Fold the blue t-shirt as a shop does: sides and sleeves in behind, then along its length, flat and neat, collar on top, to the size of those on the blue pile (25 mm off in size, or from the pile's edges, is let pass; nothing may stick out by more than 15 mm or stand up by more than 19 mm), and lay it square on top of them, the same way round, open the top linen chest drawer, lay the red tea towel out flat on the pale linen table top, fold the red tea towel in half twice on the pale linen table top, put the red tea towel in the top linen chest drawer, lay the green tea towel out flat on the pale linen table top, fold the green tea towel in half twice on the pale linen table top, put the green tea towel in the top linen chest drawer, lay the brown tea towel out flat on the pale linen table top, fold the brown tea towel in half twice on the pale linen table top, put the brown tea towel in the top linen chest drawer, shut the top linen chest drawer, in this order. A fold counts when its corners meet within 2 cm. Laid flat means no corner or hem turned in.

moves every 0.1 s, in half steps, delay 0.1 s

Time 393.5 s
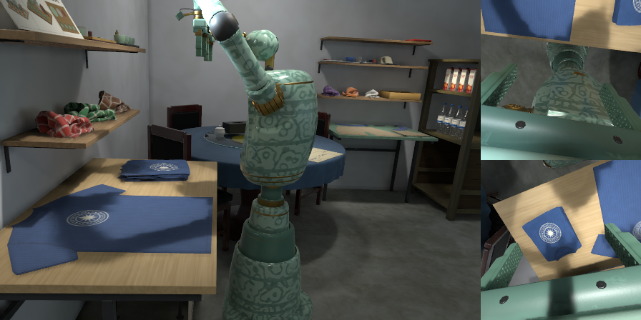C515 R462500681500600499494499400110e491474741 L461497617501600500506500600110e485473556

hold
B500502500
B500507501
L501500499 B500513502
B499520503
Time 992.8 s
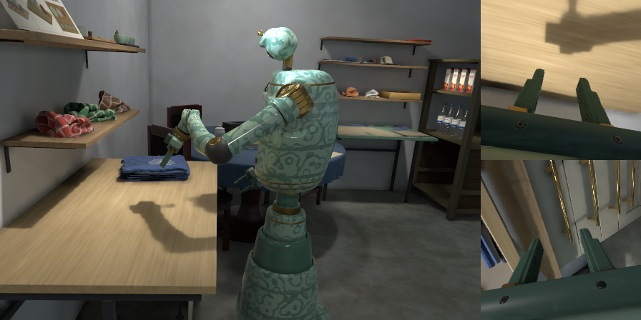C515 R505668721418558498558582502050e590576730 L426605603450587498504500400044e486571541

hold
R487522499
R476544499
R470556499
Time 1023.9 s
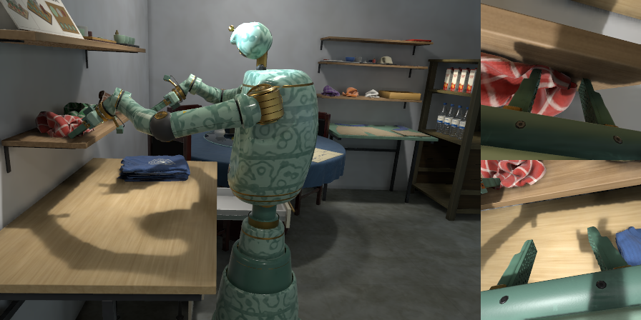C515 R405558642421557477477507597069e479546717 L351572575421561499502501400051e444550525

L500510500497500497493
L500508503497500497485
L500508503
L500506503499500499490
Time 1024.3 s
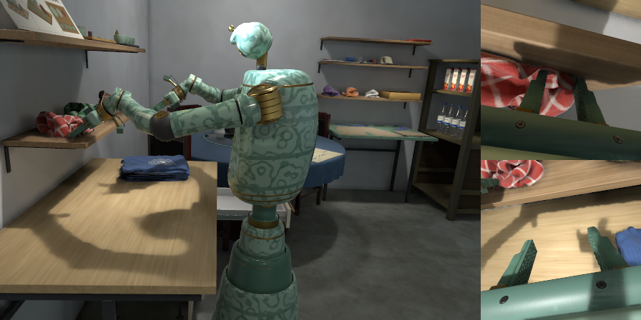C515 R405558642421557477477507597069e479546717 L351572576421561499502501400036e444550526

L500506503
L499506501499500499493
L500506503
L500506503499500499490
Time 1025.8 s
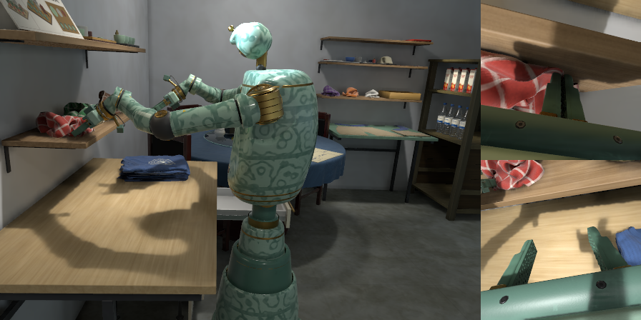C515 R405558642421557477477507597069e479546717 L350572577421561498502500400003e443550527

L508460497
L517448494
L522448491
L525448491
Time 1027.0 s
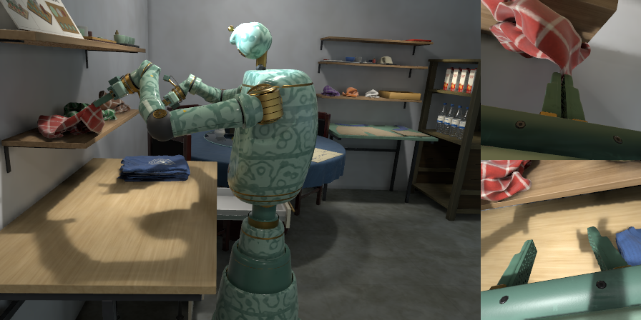C515 R404558642421557477477507597069e479546717 L378540570414551499502501400003e445548512

L572446483497498511500
L560448486499500510500
L553448487499500510500
L551446487499498510500
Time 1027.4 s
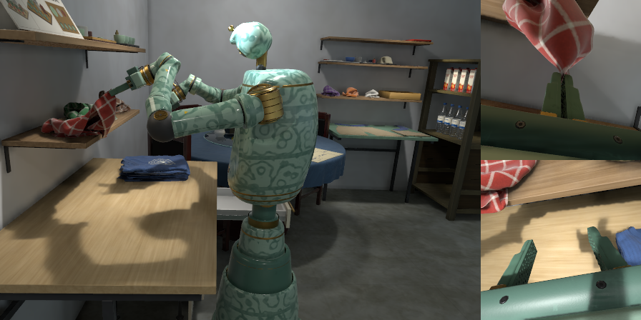C515 R404558642421557477477507597069e479546717 L391529567410544499502500400003e445546509

L551446487499498510500e495462487
L548446487500500511500e499436472
L545448488500500508500e505412457
L542448488500498508500e510402460
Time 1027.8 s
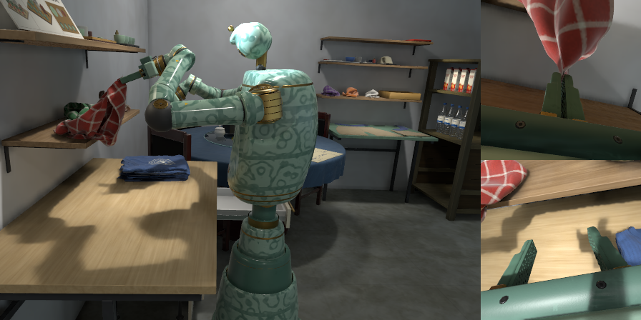C515 R404558642421557477477507597069e479546717 L401518565407537498502500400003e445534504

L539448488499498510500e517402459
L537450491500500508500e524404463
L535448489500500508500e529412467
L529448489500500508500e524436481
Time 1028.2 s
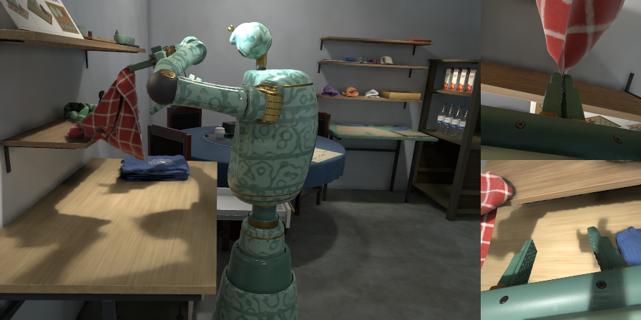C515 R404558642421557477477507597069e479546717 L409508562405530498502500400003e450514496

L525452491500500508500e517458488
L515470495500500506500e510476496
hold
L500498500
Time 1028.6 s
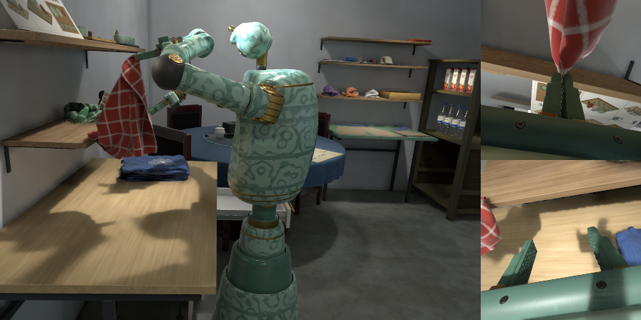C515 R405558642421557477477507597069e479546717 L412501561403526498503500400003e452508495

hold
hold
hold
hold
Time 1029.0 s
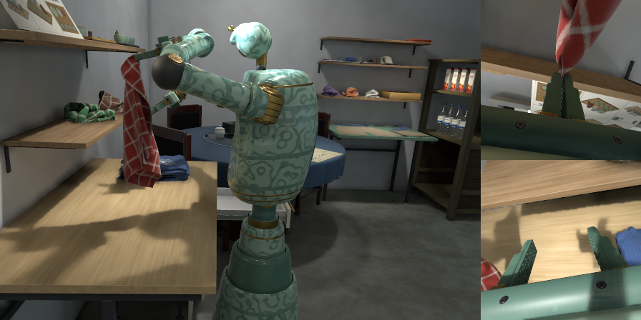C515 R405558642421557477477507597069e479546717 L412501561404526498503500400003e452508495

hold
hold
hold
hold
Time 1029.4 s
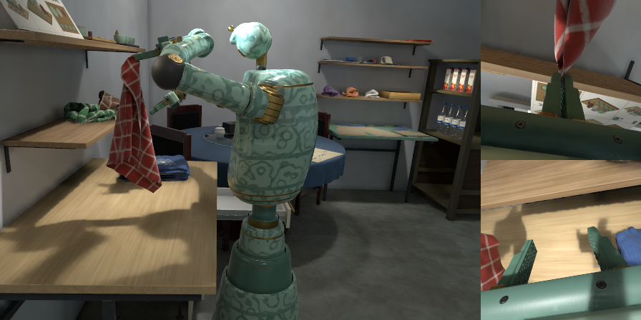C515 R404558642421557477477507597069e479546717 L412501561404526498503500400003e452508495

Re502486504
Re503466508
Re504456510
Re504456507
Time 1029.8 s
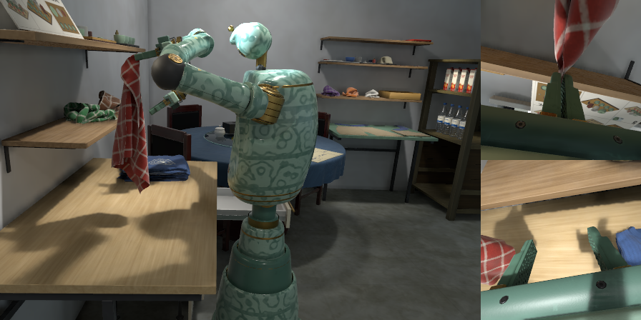C515 R404558642421557477477507597069e480540718 L412501561404526498503500400003e452508495

R503500500e506458508
Re503460503
Re503462503
Re504462504
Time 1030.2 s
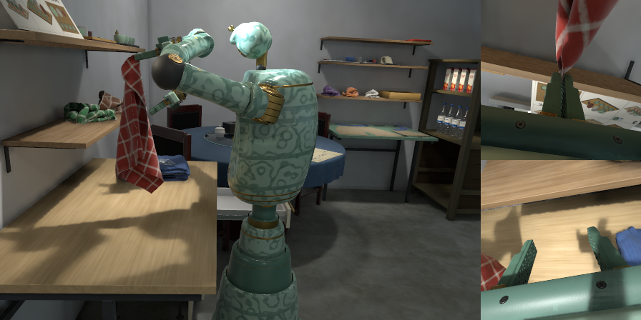C515 R405558642421557477477507597069e480532719 L412501561404526498503500400003e452508495

Re503460500
Re501460499
R501498499e501462499 Le500500500
R501502499500498500500e503464497 Le500502500
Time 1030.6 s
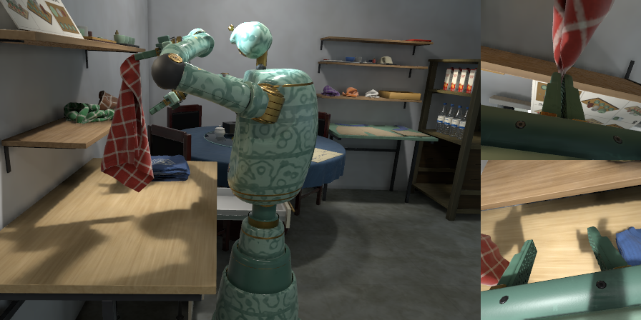C515 R405558642421557477477507597069e481523719 L412501561404526498503500400003e452508495

R503508494497490503500e514484508
R507518490493478507500e527512515
R510526490490468510500
R511530488489466512500
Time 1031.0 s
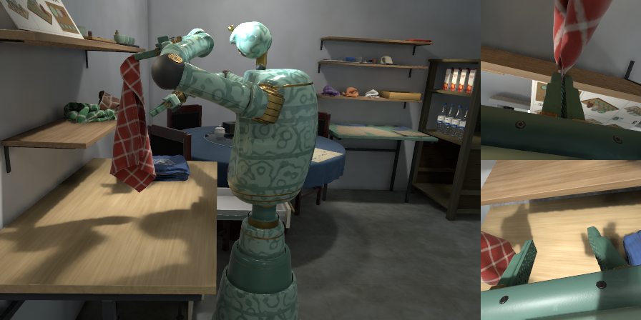C515 R405562640423552464464510593069e486524721 L412501561404526498502500400003e452508495

R511528488489466512500
R512528487489466512500
R512528487489466512500
R512528490489466512500
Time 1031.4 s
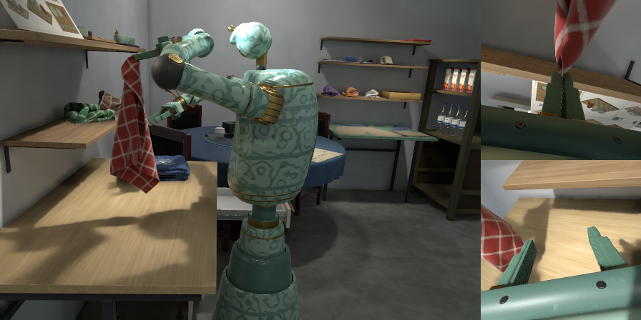C515 R408568638430543442441513580069e491529724 L412501561404526498502500400003e452508495

R512528490489466512500
R512528490489466512500
R511526488490468513500e477482489
R511526491490468513500e473496488
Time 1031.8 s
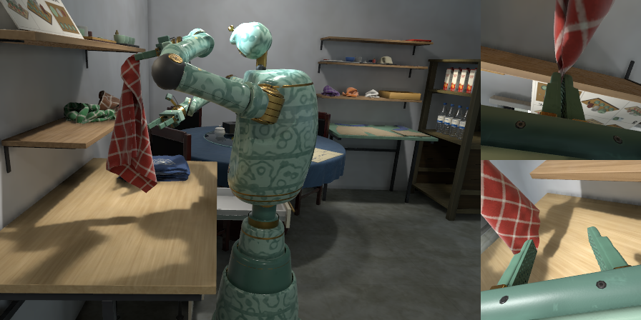C515 R410574636443532424423511562069e489527723 L412501561404526498503500400003e452508495

R515530490490466510500e470508488
R517528491488466510500e469516487
R517530491488466510500e469526487
R515526493489468512500e470528485
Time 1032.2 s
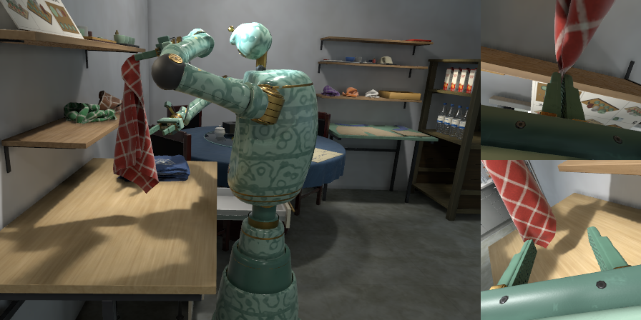C515 R413580634462522410409509540069e483530720 L412501561404526498503500400003e452508495

R515528493489468512500e467530482
R515528493489468512500e464532480
R515528493490468510500e464536477
R514528494490468510500e464536474
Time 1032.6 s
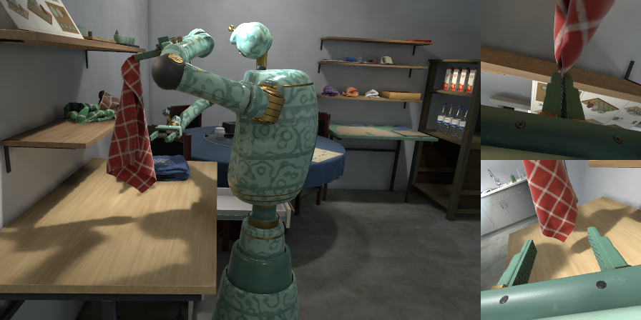C515 R416587632483513402402503517069e476537716 L412501561404526498503500400003e452508495

R513520495492476509500e471530478
Re491518492 L503500500
hold
hold
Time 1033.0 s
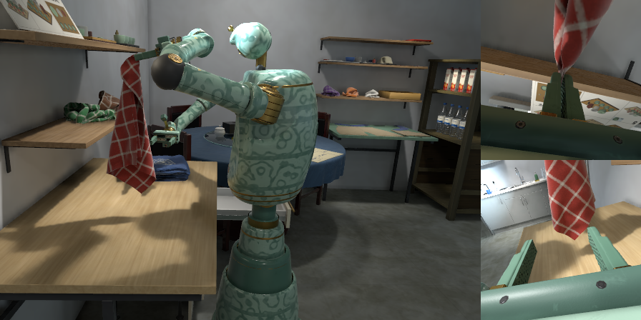C515 R418589632493508401400500507069e472541713 L412501561404526498502500400003e452508495

hold
hold
hold
hold
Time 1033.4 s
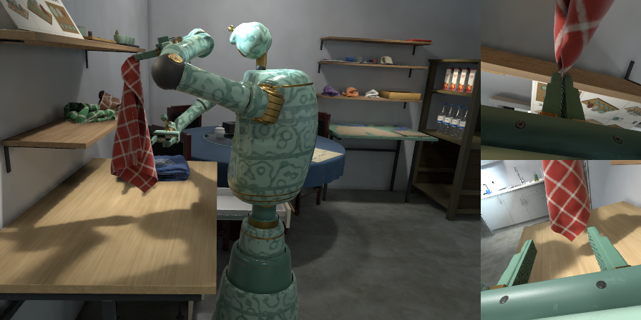C515 R417589632493509401400500507069e472541713 L412501561404526498502500400003e452508495

hold
hold
hold
hold
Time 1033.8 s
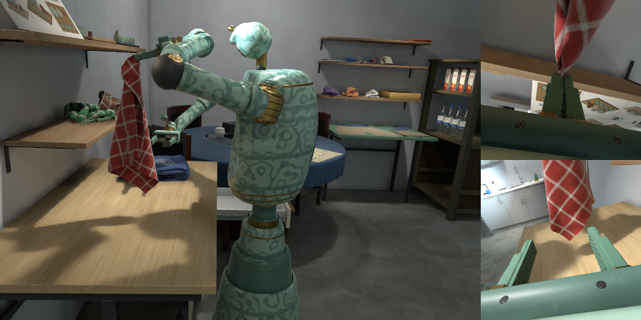C515 R417589632493509401400500507069e472541713 L412501561404526498503500400003e452508495

hold
hold
hold
hold
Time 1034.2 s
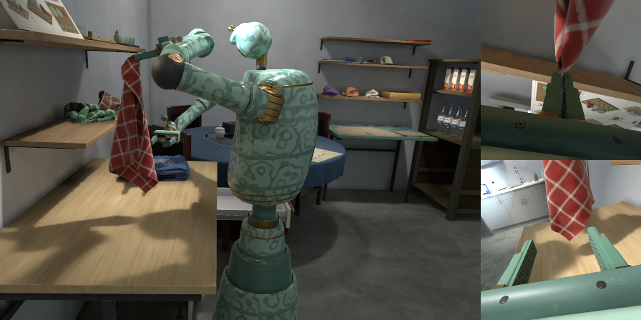C515 R418589632493509401400500507069e472541713 L412501561404526498503500400003e452508495

hold
hold
hold
hold
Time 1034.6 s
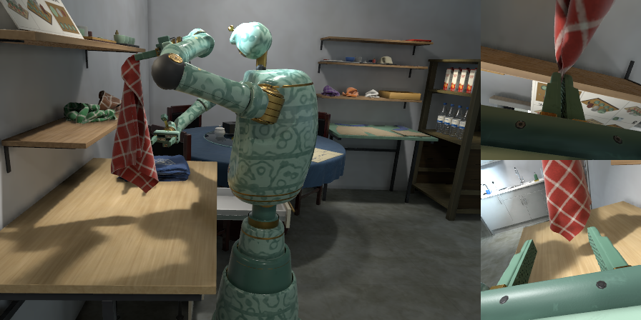C515 R418589632493509401400500507069e472541713 L412501561404526498503500400003e452508495

hold
hold
hold
hold
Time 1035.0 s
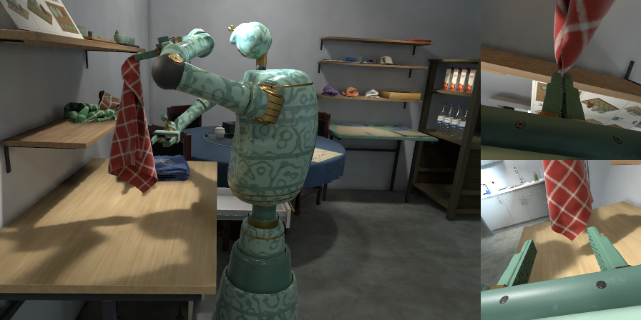C515 R418589632493509401400500507069e472541713 L412501561404526498503500400003e452508495

hold
hold
hold
hold
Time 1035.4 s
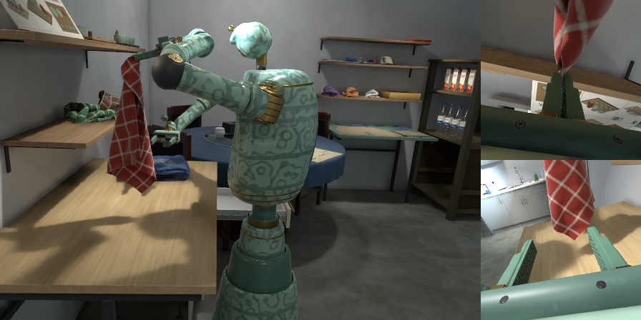C515 R418589632493509401400500507069e472541713 L412501561404526498503500400003e452508495

hold
hold
hold
hold
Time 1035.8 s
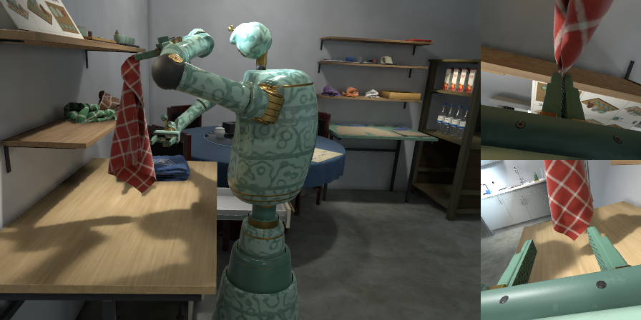C515 R418589632493509401400500507069e472541713 L412501561404526498503500400003e452508495

hold
hold
hold
hold
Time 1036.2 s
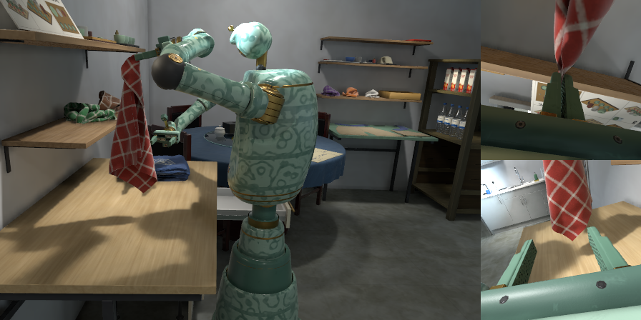C515 R418589632493509401400500507069e472541713 L412501561404526498503500400003e452508495

hold
hold
hold
hold
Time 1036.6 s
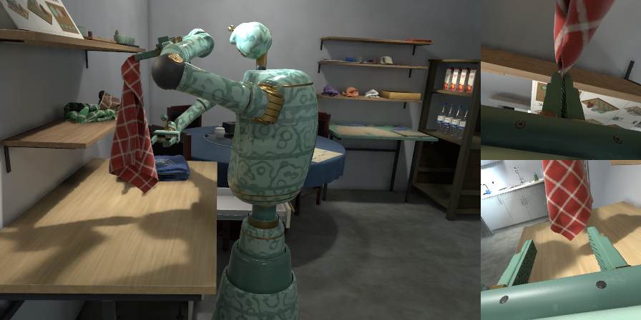C515 R418589632493509401400500507069e472541713 L412501561404526498503500400003e452508495

R504492504495504487503
R507484507489508473500
R509482508488510466500
R509482508488510466500
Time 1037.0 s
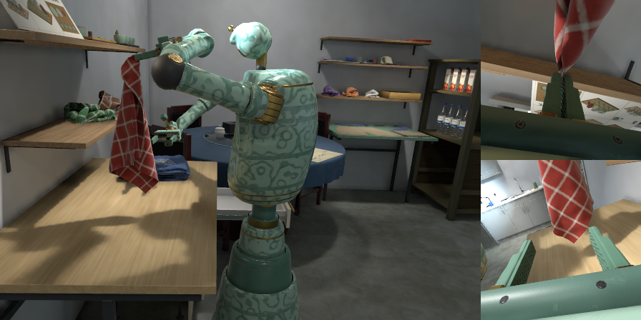C515 R419587633489504401402516511072e475540715 L412501561404526498502500400003e452508495

R507480507486510465500
R506480508485510466500e517492511
R507482510486510468500e517490511
R509482508486510468503e517490511
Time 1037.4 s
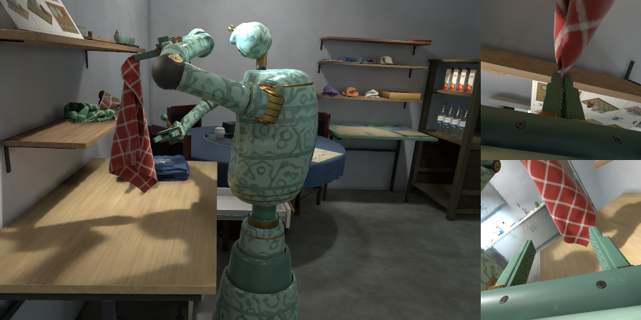C515 R420583634482498402410541516072e479539717 L412501561404526498502500400003e452508495

R509482508488510466500e523492514
R509482508488510466500
R507482510486510468500
R506482508486510468500
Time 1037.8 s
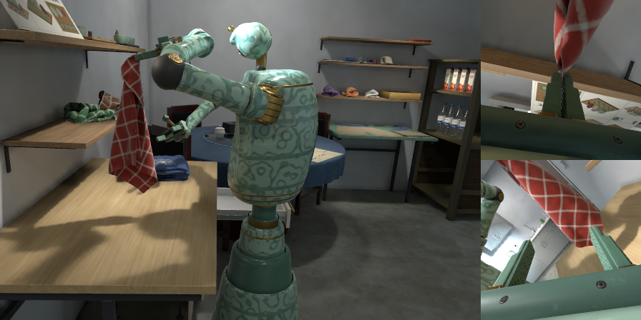C515 R421579636473494404424563517075e484538720 L412501561404526498502500400003e452508495

R506482508488510466500
R507484510488510466503
R507484510486510468500
R509482508486510468500
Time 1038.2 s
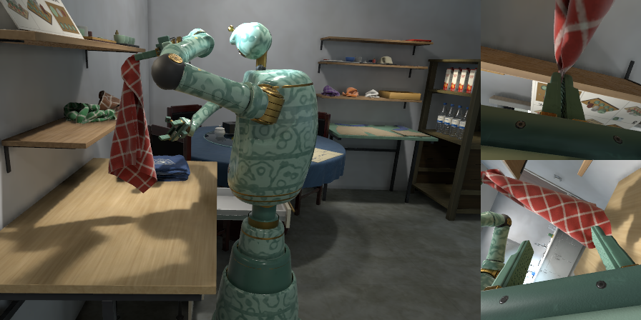C515 R423576638464493407444581516078e490536723 L412501561404526498502500400003e452508495

R509482508488510466500
R507484510488510466500
R507484510486510468500
R507484510486510468500
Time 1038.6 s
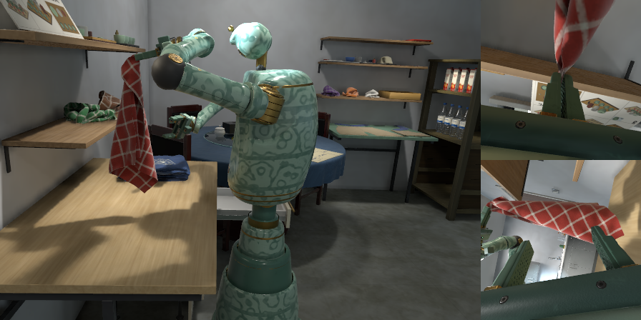C515 R424573640455494411467594510078e497535725 L412501561404526498502500400003e452508495

R509486508489510468500
R509486508489510468503
R507484510486510468500
R506486508488510469500
